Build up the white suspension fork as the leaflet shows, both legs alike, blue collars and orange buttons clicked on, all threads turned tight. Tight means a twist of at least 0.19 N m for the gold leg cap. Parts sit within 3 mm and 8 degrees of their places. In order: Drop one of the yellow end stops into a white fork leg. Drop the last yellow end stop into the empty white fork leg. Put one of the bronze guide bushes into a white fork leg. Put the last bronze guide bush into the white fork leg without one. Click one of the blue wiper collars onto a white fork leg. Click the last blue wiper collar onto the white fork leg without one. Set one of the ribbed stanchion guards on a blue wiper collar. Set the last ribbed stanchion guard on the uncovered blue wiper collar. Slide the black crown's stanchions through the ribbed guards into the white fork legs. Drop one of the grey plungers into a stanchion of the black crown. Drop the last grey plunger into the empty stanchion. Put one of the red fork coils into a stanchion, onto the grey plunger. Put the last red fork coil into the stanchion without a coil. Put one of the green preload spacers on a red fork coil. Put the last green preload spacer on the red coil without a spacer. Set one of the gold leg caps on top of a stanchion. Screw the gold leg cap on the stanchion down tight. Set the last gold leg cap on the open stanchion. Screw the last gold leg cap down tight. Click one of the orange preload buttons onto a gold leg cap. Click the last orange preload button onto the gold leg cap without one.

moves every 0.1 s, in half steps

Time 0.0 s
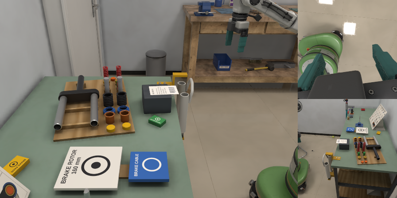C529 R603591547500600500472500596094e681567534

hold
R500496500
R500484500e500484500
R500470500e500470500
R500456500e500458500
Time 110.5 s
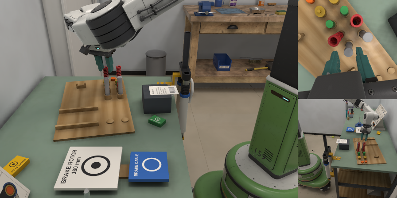C529 R458599495507597522595500467033e480530405

hold
hold
hold
R500520500
R500538500
R503546500
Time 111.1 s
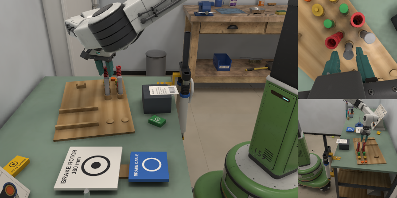C529 R458604495507597522595500467033e481533406

R500540500
R500526500
R500508500
hold
R500498500500500500479
hold
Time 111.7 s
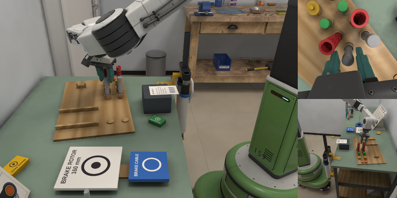C529 R458610495507597522595500467033e482536407

hold
hold
hold
hold
hold
hold
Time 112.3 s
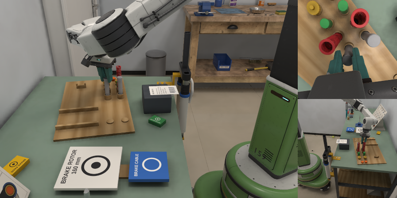C529 R458610495507597522595500467021e482536407

R501476502
R501452502
R500432500e484462490
R502420499
R504406499
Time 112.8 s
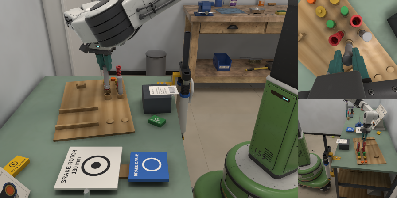C529 R458594495507597522595500467021e479529405

R514402501500502500500
R546424505500508500500e488464489
R579454506499514498500
R600480506499518498500
R607494505500520500500
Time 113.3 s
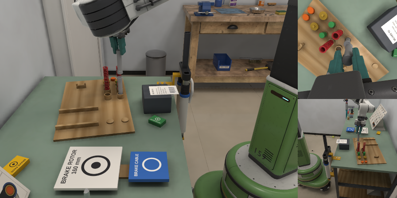C529 R475580496509597521590501457021e477522402

R610500505500520500500e502510506
R609498506499518498500e498510513
R609500506500518497500e496510520
R607500508502520499500
R609500509500520500500
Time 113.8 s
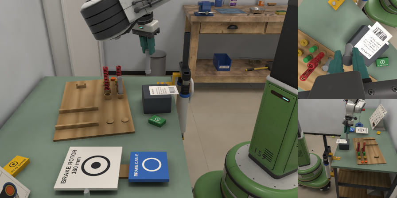C529 R504580498513597519582501442021e477525406

R608498512500518500500
R607498516499518498500
R604500526499516498500
R598500540500514500500
R591498553500512500500
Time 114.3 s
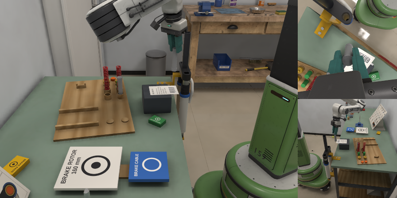C529 R532580506515597516572500431021e475533427

R582498567502510499500
R571504573502508499500e515520622
R549522553500506500500
R526538530
R509530511
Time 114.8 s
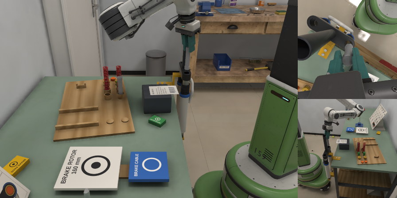C529 R545585519516597515568500427021e478539451

hold
hold
hold
R500510500
R500520503
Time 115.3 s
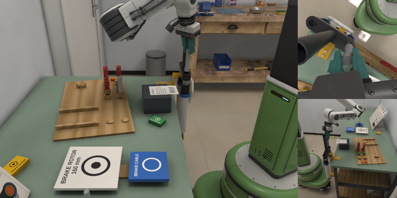C529 R545587519516597516568500427021e479540451

R500524503
R500520500
R502510499502500499500
hold
hold
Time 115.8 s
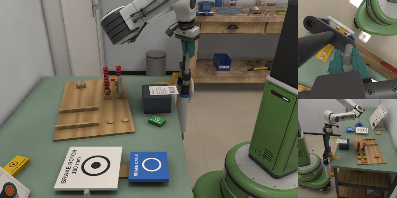C529 R545590519517597516568500427021e480542449

R500500500
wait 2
R500522500
R500546500
R500560500
R500560500
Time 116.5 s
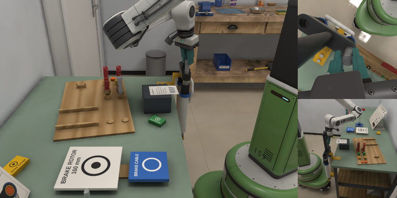C529 R545600519517597516568500427021e481545447

R500556500
R500548500501500502510
R502530499501500502509
R502510499500500500500
hold
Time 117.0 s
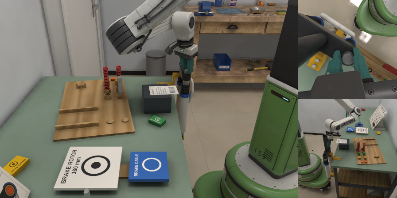C529 R546609519517597516568501427024e484548445

hold
hold
hold
hold
hold
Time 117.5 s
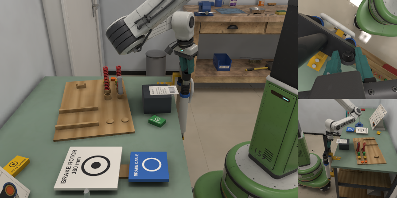C529 R545609519517597516568501427030e484548445

R497470500
R492442499500498500503e481474506
R469430492500494500500e472464490
R443438483500490500500
R418462476500486500500
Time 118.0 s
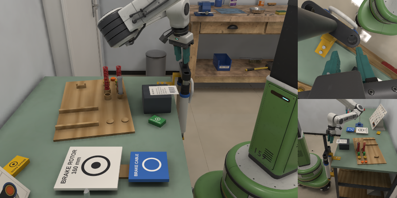C529 R539596517516597517571501430033e479541442

R405484473500482500500
R401498472499482498500
R401500472497482500500
R400500473498480501500
R400500473500480500500
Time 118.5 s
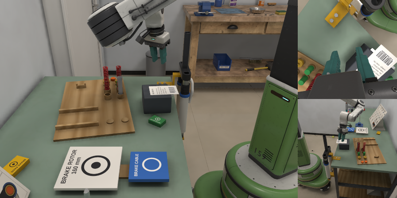C529 R510594509513597519583500445033e477534421

R401500472500482500500e501474441
R401500472500482500500
R400500473500480500500
R400500473500480500500
R401500472498482501500
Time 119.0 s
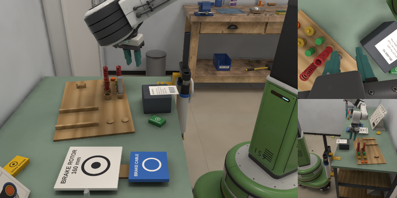C529 R483594502510597521592500460033e478529408

R407504472498482501500e503486476
R435522480500488500500e505498485
R465538490501494502500
R489530496
hold
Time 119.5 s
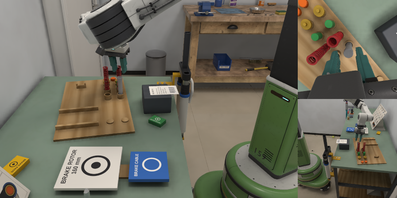C529 R471600498507597522594500467033e480530404

R500500500
hold
R501502502
R501518502
R500536500
R500544500
